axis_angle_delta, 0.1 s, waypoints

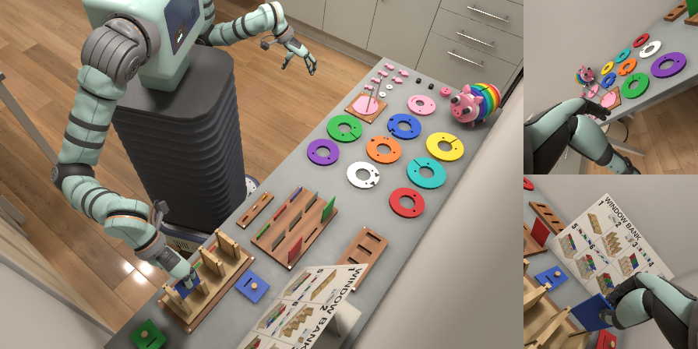R 269 -579 194, 1 -3 -100, 93 -37 2, 0, tips 13 33 104, 18 45 105, 3 45 105. L 341 216 139, 0 0 -100, -100 0 0, 81, tips 13 10 103, 18 -89 104, 3 -90 105. Base. Camera 535 -814 1023, -18 54 -82, 96 28 -3

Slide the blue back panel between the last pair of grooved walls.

right position: 0.0 0.0 -0.5; rotation: -0.04 0.61 0.79 1.4; thumb: 0.1 0.9 -0.3; index: -0.1 -0.5 -0.2; middle: 0.0 -0.5 -0.2
left position: 0.1 0.1 0.0; rotation: -1.00 -0.01 0.05 0.1
base: 0.0 0.0 0.1
